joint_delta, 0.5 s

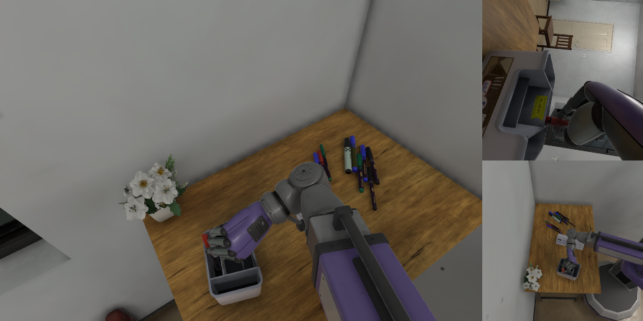R joints 68 80 35 -111 102 16, 414 -356 111, 84 1 -54, 11 97 20, 0, tips 13 35 123, 17 60 122, 7 33 76, -8 30 69, -18 31 62. Torso joints 559. Camera 259 -147 638, 22 -63 -75, -97 -24 -8

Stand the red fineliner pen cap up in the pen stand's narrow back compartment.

R500500500500500500509t502491499i499509501m500501507r500501503l499500504
